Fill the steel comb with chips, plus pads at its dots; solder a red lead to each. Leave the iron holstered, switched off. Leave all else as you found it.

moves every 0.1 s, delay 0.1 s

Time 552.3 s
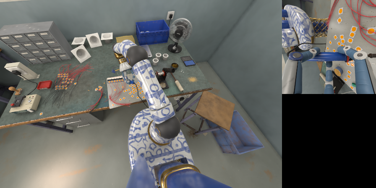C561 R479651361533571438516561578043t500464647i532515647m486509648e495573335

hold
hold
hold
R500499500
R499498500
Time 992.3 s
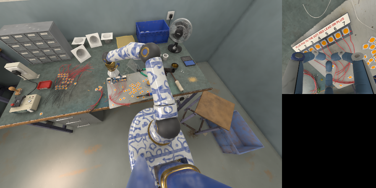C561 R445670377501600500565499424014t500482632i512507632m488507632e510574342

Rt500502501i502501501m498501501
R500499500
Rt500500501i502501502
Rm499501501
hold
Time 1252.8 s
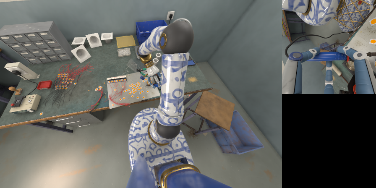C561 R529639346548572450493560580043t500464647i533515647m487508648e525544318

R449497532499482500500
R449501531500482501500
R450506531501482501500
R450511531502482502500
R450515531501482503500
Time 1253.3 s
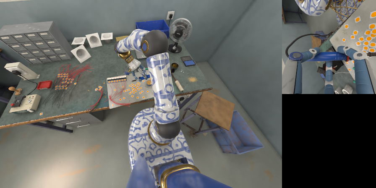C561 R506638361561571465471561574043t500464647i533515647m487508648e510555328

R451517530501483503500
R453518528501484502500
R460517523501487499500
R470515517501490497500
R484510509
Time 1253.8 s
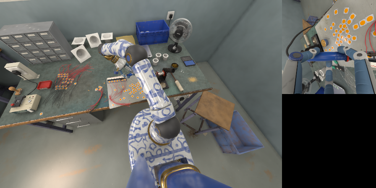C561 R479646378566573486448559562043t500464647i533515647m487508648e493573334

hold
R501500501
hold
hold
hold
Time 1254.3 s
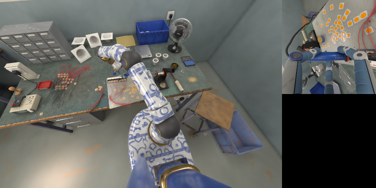C561 R475649380568572490446559560043t500464647i533515647m487508648e488578334

hold
hold
hold
hold
hold
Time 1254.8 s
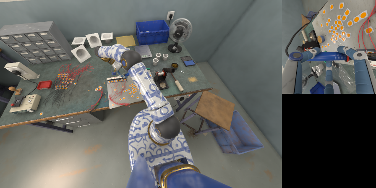C561 R475649380568572490446559560043t500464647i533515647m487508648e489578334

hold
hold
hold
hold
hold
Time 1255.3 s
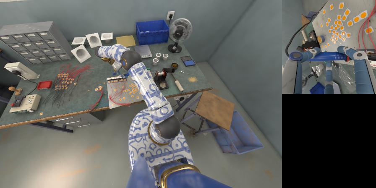C561 R475649380568572490446559560043t500464647i533515647m487508648e489578334

hold
hold
hold
hold
hold
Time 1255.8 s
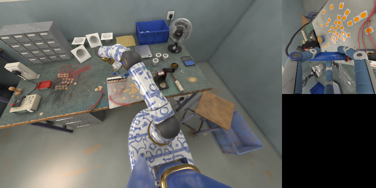C561 R475649380568572490446559560043t500464647i533515647m487508648e489578334

hold
hold
hold
hold
hold
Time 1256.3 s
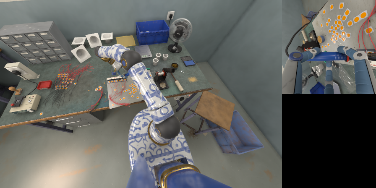C561 R475649380568572490446559560043t500464647i533515647m487508648e489578334

R500501500
R500503501
R500504501
R500504500
hold
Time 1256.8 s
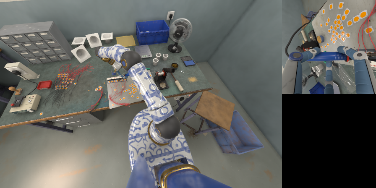C561 R475650381568572490446559560043t500464647i533515647m487508648e488579335

hold
hold
hold
hold
hold
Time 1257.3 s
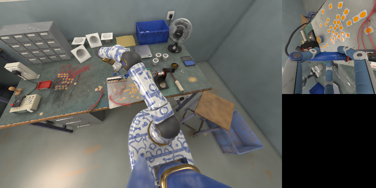C561 R475651380568572490446559560043t500464647i533515647m487508648e488579335

hold
hold
hold
hold
hold
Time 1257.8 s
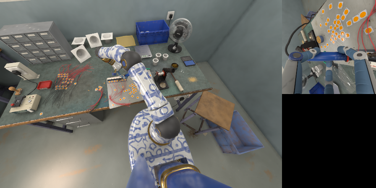C561 R475651380568572490446559560043t500464647i533515647m487508648e488579335

hold
hold
hold
hold
hold
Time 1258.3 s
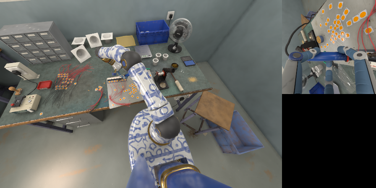C561 R475651380568572490446559560043t500464647i533515647m487508648e488579335

hold
hold
hold
hold
hold
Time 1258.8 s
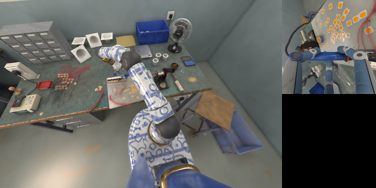C561 R475651380568572490446559560043t500464647i533515647m487508648e488579335

hold
hold
hold
hold
hold
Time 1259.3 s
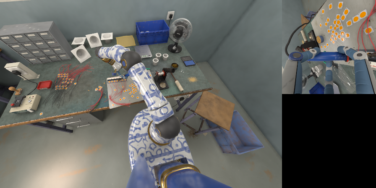C561 R475651380568572490446559560043t500464647i533515647m487508648e488579335

hold
hold
hold
hold
hold
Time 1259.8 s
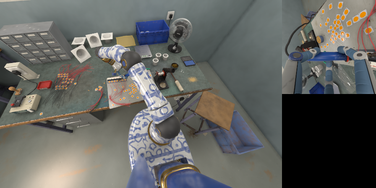C561 R475651380568572490446559560043t500464647i533515647m487508648e488579335

hold
hold
hold
hold
hold
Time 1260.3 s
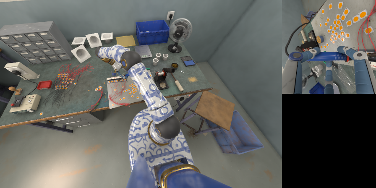C561 R475651380568572490446559560043t500464647i533515647m487508648e488579335

hold
hold
hold
hold
hold
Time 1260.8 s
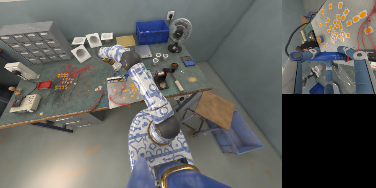C561 R475651380568572490446559560043t500464647i533515647m487508648e488579335

hold
hold
hold
hold
hold
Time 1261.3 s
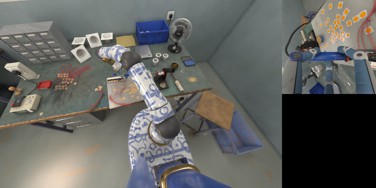C561 R475651380568572490446559560043t500464647i533515647m487508648e488579335

hold
hold
hold
hold
R500498499
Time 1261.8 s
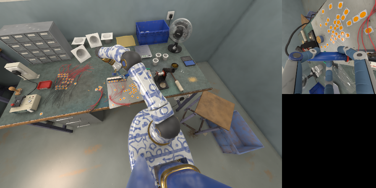C561 R475651380568572490446559560043t500464647i533515647m487508648e488579335

R501497500
R504495500
R507495501
hold
hold
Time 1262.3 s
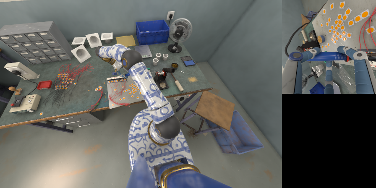C561 R476649380568572490446559560043t500464647i533515647m487508648e489577334

R500499500
hold
hold
hold
hold
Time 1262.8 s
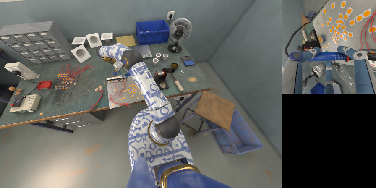C561 R477649381568572490446559560043t500464647i533515647m487508648e490577334

hold
hold
hold
hold
hold
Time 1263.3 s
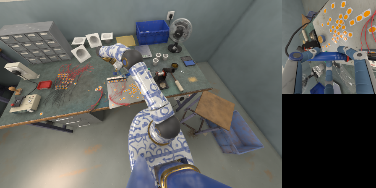C561 R477649381568572490446559560043t500464647i533515647m487508648e490577334

hold
R497493502
R493489504500500501500
R486495507500503507500
R481506509501505513500
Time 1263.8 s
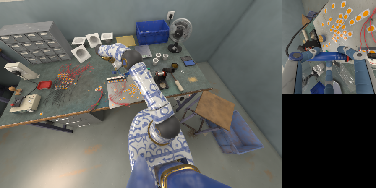C561 R475647381568573490446559560043t500464647i533515647m487508648e489577334

R483512509502506515500
R488512506502505513500
R494507503501503508500
hold
R500500500500500501500
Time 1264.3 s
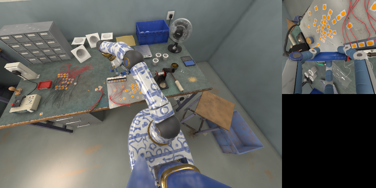C561 R468652385550585486440546566043t500464647i533515647m487508648e491579337

hold
hold
hold
hold
hold
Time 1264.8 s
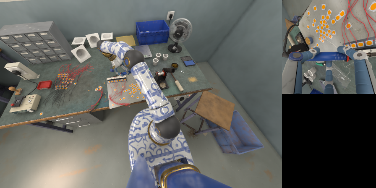C561 R468652385550586486440545566043t500464647i533515647m487508648e492579337

hold
R511494500500504500500
R524488501500509499500
R539481502501514498500e527482504
R547477500500516498500
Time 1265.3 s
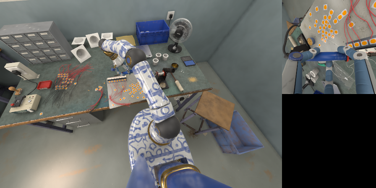C561 R473649385549586484444545569043t500464647i533515647m487508648e495576337

R551475497500517498500
R551475494500517498500
R551476491499517497500
R551476487499516497500
R548477481499515498500
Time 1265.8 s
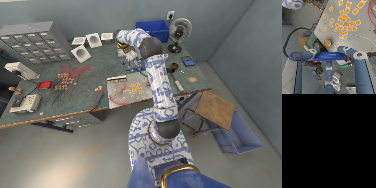C561 R495639383546584472466546582043t500464647i533515647m487508648e512563335

R546477475499514498500
R544478471499513498500
R542479468499511498500
R540480465499509499500
R540481463499508499500
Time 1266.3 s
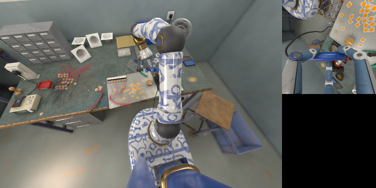C561 R521627369539583460490547588043t500464647i533515647m487508648e525548323

R540482463499507499500
R540482463499506499500
R541483465499505499500
R543483468498504499500
R548485479
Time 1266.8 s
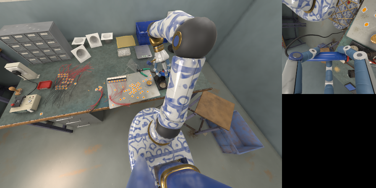C561 R542618350535582455501548588043t500464647i533515647m487508648e532535304

R552488491499501500500
R555491505
R554493515e518507513
R552496523e521512521
R550498526
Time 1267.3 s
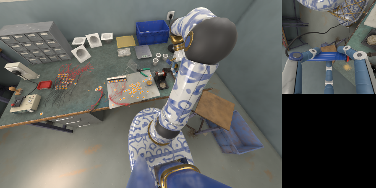C561 R565612346534582453504549587043t500464647i533515647m487508648e538534300

R541498524
R530499520
R516500512
hold
hold
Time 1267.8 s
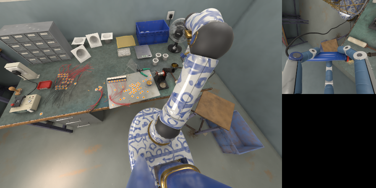C561 R586611357533581452504549587043t500464647i533515647m487508648e546540310

R500499500
R500499501500500499500
R500499500
hold
hold
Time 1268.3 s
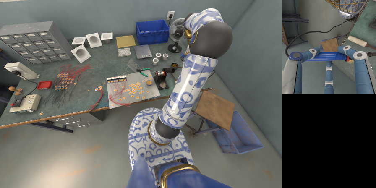C561 R586611357535581453504549587043t500464647i533515647m487508648e546540310

hold
hold
R500501500
R504506500
R507513500
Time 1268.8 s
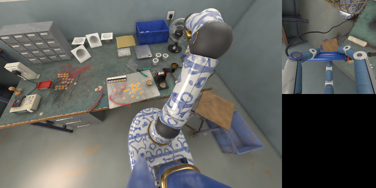C561 R586611357535581453504549587043t500464647i533515647m487508648e546540310

R508522502
R506528506
R501525509
R496517510
R496508507
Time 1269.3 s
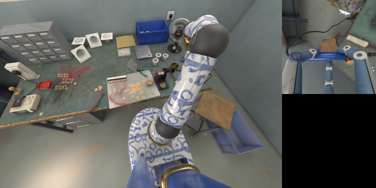C561 R589622359535581452504549587043t500464647i533515647m487508648e548544315

hold
hold
hold
hold
R495505506
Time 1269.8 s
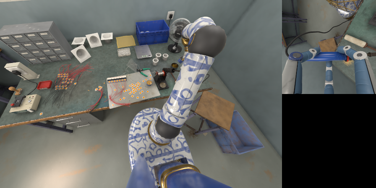C561 R588624361535581453504549587043t500464647i533515647m487508648e549545316

R490510513
R488514517
R489514516
R488516517502500502500
R486518519504500503500
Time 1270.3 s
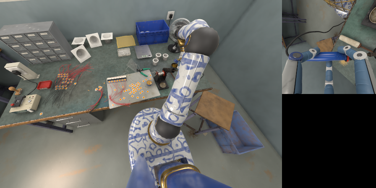C561 R585629366535581453504549587043t500464647i533515647m487508648e548549322

R485519521505500503500
R485519520504500503500
R488516516
R491511512501500501500
R493506508
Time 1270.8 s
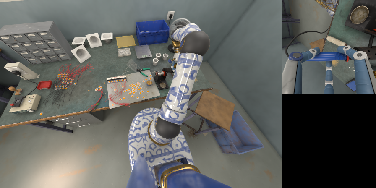C561 R577639377531585457502544590043t500464647i533515647m487508648e548555329

R496504505
R498502502
hold
hold
hold
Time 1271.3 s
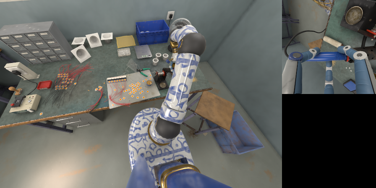C561 R575641379531585458502544590043t500464647i533515647m487508648e547557331

Rm494503500
Rm492505499
Rm492505499
Rm492505498
Rm490506501
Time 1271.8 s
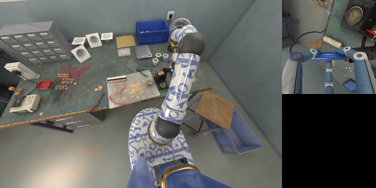C561 R575641379531585458502544590046t500466647i531517647m480512647e547557331

Rm493504502
Rm497502502
hold
Rm501499500
hold
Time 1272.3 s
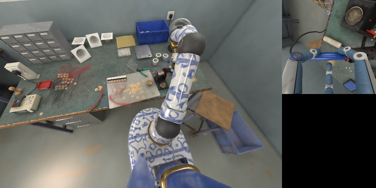C561 R575641379531585458502544590053t500466647i531517647m471517648e547557331

hold
R497495502
R494489504
R491480508
R491475511
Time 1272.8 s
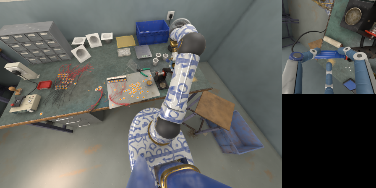C561 R574639380531585458502544590052t500466647i530518647m472516648e546557331

R493482509m499500499
R498493504500500500500
R500499500m499501499
hold
hold
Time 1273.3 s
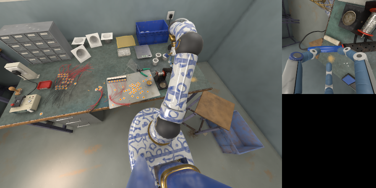C561 R571632383530585458502544590052t500466647i529518647m471516647e545557331

hold
hold
hold
hold
hold
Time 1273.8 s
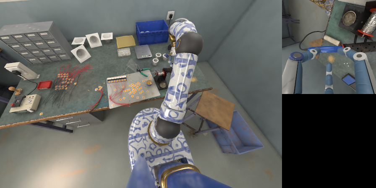C561 R571632383530585458502544590052t500466647i529518647m471517647e545557331

hold
hold
hold
hold
R513496500505499501500e510493491
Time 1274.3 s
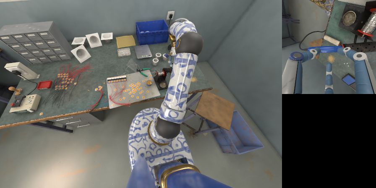C561 R571632383530585458502544590052t500466647i529518647m471517647e545557331

R528493497510498503500
R543493486515497504500
R549497474518496505500
R550502464520496505500
R548508459520496506500
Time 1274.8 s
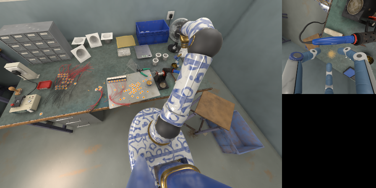C561 R584631380528592473498529596052t500466647i529518647m471517647e552547318

R544515458520495506500
R541520457521495506500
R537526456521496506500
R534530457520496506500
R531537459520496506500
